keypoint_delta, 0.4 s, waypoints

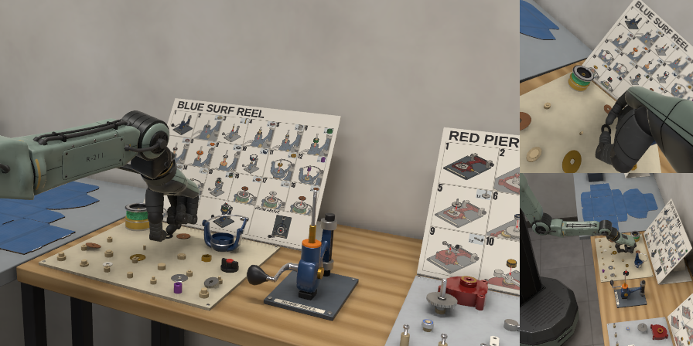R -164 416 1061, 0 100 0, 34 0 94, 7, tips 22 37 129, 24 74 131, 8 52 82, -13 49 72. Base. Camera 440, 1 25 97, 100 -5 0

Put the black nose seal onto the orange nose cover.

R516479490501500502498500494t500502499i500497498m500500499r500500500 B500500500
